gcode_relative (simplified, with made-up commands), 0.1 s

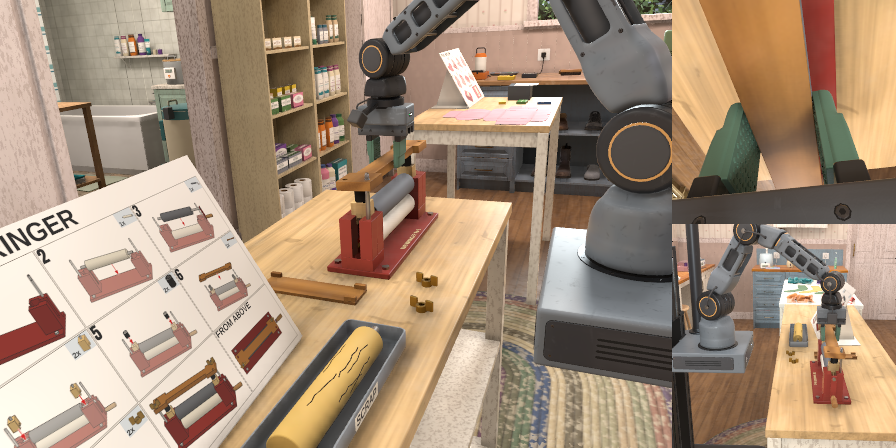R 487 -153 172, 0 0 -100, 100 -1 0, 38. Base. Camera 145 838 420, 40 -85 -34, -91 -40 -6

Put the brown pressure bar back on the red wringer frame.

G91 G1 X0.0 Y0.0 Z0.0 A0.0 B0.0 C0.0 S45.5
